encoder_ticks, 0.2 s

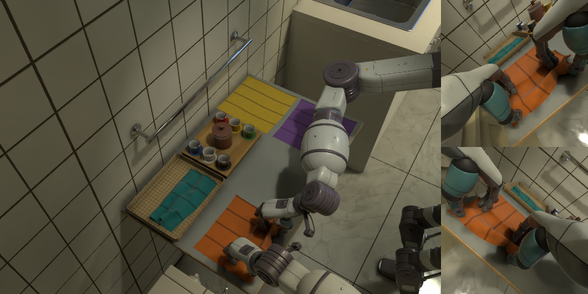R joints 99 -4 -98 92 -144 92 -78, 608 312 21, 1 0 -100, 100 -3 1, 32, tips 21 33 153, 30 85 155, 6 86 155. L joints 35 68 -17 105 71 -52 -6, 655 465 21, 0 0 -100, -91 41 0, 43, tips 21 -26 153, 30 -90 155, 5 -90 154. Torso joints 444. Base. Camera 507 987 1278, 24 -58 -78, -94 -35 -2
3178,2003,930,3100,406,3091,1157,32,21,33,153,30,85,155,6,86,155,2448,2827,1859,3243,2857,1461,1983,43,21,-26,153,30,-90,155,5,-90,154,444,0,0,2048

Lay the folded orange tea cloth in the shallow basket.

3178,2003,930,3100,406,3091,1157,24,21,36,153,30,79,155,6,80,155,2448,2825,1858,3241,2856,1462,1982,43,21,-26,153,30,-90,154,5,-90,154,444,0,0,2048
